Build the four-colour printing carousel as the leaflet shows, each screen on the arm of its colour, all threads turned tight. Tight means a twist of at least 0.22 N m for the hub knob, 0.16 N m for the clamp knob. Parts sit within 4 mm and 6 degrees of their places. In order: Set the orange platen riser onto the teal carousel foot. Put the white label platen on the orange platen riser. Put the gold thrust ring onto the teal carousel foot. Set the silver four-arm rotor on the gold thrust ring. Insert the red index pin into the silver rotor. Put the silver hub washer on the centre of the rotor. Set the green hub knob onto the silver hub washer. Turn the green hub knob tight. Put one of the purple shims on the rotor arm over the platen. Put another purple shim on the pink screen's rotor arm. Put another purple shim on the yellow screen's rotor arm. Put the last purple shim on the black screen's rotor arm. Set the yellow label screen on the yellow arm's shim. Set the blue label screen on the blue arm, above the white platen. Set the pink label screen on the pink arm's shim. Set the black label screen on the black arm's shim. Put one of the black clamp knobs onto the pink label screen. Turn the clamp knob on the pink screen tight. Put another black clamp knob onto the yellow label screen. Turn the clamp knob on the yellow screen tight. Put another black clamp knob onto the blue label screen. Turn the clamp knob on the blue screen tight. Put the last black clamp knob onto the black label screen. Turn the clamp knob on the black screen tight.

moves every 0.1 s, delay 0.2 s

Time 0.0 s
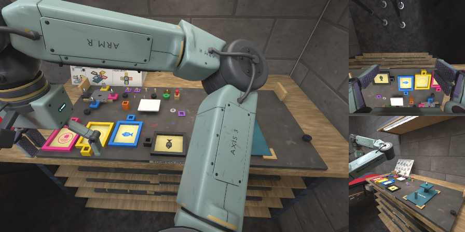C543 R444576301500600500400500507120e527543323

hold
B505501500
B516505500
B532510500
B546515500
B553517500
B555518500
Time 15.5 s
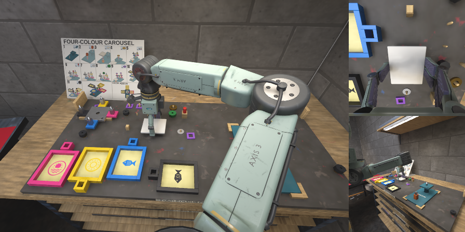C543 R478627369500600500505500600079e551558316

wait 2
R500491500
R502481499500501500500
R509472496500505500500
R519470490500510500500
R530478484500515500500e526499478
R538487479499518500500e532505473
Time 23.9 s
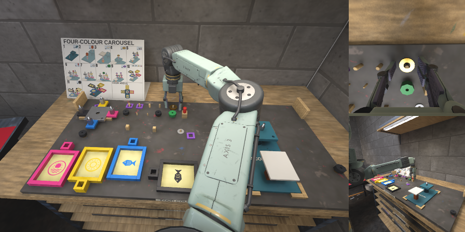C543 R498632407500600500600500493053e538567326

R500500500500500500460
R500500500500500500460
R500500500500500500460
R500500500500500500461
hold
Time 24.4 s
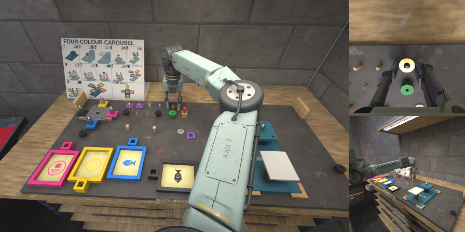C543 R498632407500600500600500493036e538567326

hold
hold
hold
hold
R501490499
R504479497
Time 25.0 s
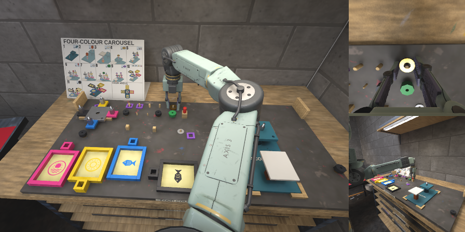C543 R498632407500600500600500493035e538567326

R512467493
R520461488
R528460482
R531466479
R538476475
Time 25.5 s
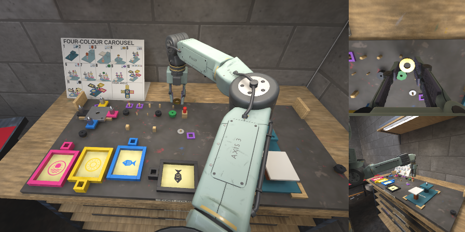C543 R503618404500600501600500493035e542560323

R543485473
R544490472
R544491471
R545490471
R545490471
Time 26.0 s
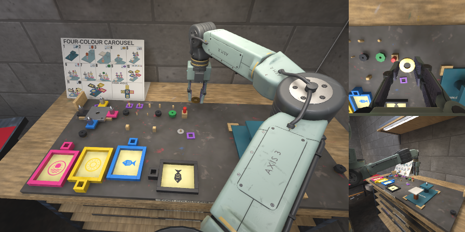C543 R524608390500600501600500493035e558553309

R545490471
R545491471
R544490471
R545490471
R545490471
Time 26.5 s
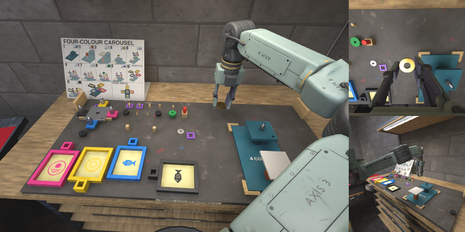C543 R547603375500600501600500493035e571550290

R545491471
R545493471
R543497472
R536505476
R526512483
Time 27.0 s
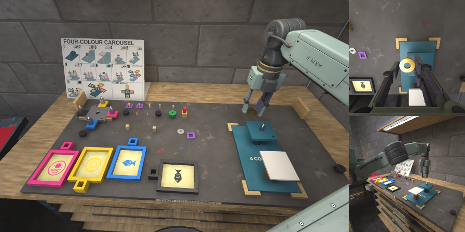C543 R570599360500600500600500493035e579548273

R513511492
hold
hold
hold
R499504500
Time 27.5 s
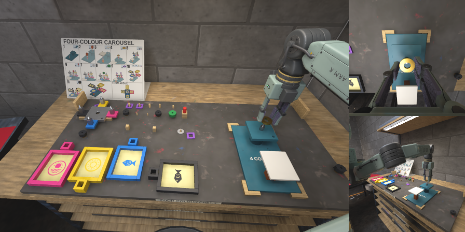C543 R579602354500600500600500493035e583550264

R498509500
R499512500
R500513500
R500514500
R500515500
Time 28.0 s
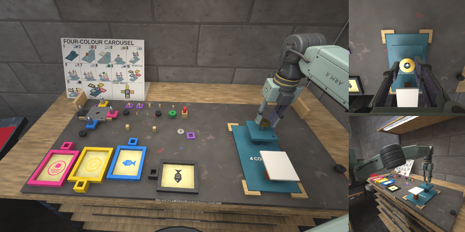C543 R579606354500600500600500493035e583552264

R500514500
R500513500
hold
R500503500
hold
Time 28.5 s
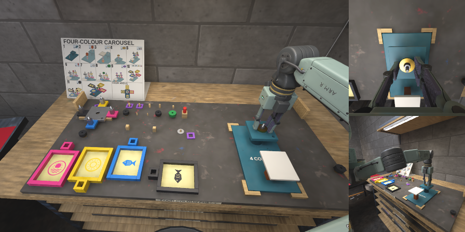C543 R579613354500600500600500493035e584555264

hold
R500500500500500500511
hold
hold
hold
hold
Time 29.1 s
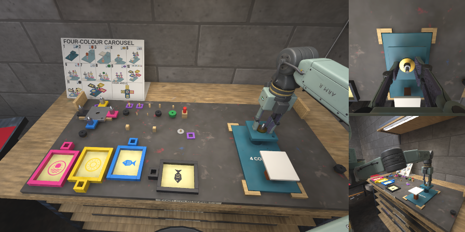C543 R579613354500600500600500493039e584555264

hold
R500495500
R500487500
R500481500
R499479500
R492477502
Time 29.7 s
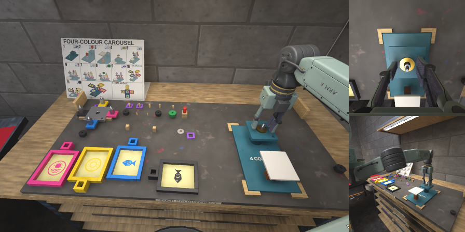C543 R579611354500600500600500493046e584554264

R479476506
R463480509499500500497
R452489511499500500497
R447497513
R446502514e492500524
